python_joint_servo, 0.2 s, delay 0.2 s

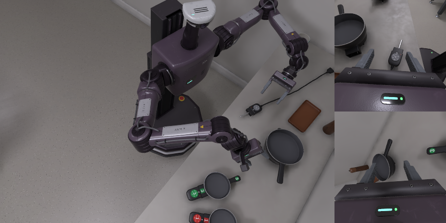R joints 108 47 -81 97 -65 3 -4, 614 -100 1024, 55 45 -70, -29 -68 -67, 67. L joints -3 100 10 114 -47 50 -126, 444 241 944, 14 -79 -60, -99 -11 -8, 80. Torso joints 551. Base. Camera 566 -601 1987, -32 32 -89, 63 77 5
right.servo_j([1.877, 0.818, -1.412, 1.697, -1.141, 0.061, -0.062])
right.gripper.move(0.067)
left.servo_j([-0.056, 1.741, 0.183, 1.985, -0.825, 0.874, -2.198])
left.gripper.move(0.080)
torso.move(0.551)
base.move(0.000, 0.000, 0.000)

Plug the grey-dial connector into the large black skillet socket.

right.servo_j([1.840, 0.461, -1.444, 1.241, -1.167, 0.112, 0.080])
right.gripper.move(0.063)
left.servo_j([-0.319, 2.020, 0.261, 1.920, -0.652, 1.021, -2.250])
